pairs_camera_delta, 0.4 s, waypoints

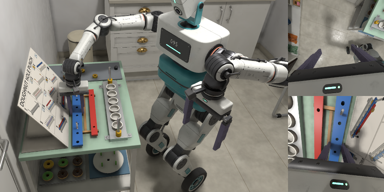R -327 73 1370, -6 77 64, -98 8 -19, 43. L 188 120 927, -6 77 64, -61 -53 59, 128. Base. Camera 972, 6 -77 -64

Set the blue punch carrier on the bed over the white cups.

R: position x=+17 y=-46 z=-33 rotation rx=-0.1 ry=+0.0 rz=+0.0 grip=-12 | L: position x=+0 y=+0 z=+0 | base forward=+0 left=+0 turn_left=+0.0
